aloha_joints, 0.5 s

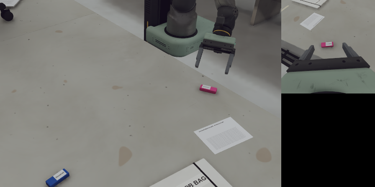R joints 42 15 26 137 71 -43 141, 442 -259 73, 37 -71 -60, -89 -46 0, 97. Torso joints 322. Base. Camera 1012 -1071 693, -61 51 -61, 64 77 1
[0.731, 0.263, 0.461, 2.393, 1.238, -0.749, 2.468, 0.88, 0.322, 0.000, 0.000, 0.000]

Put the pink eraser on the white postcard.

[0.745, 0.384, 0.427, 2.322, 1.132, -0.768, 2.515, 0.88, 0.322, 0.000, 0.000, 0.000]
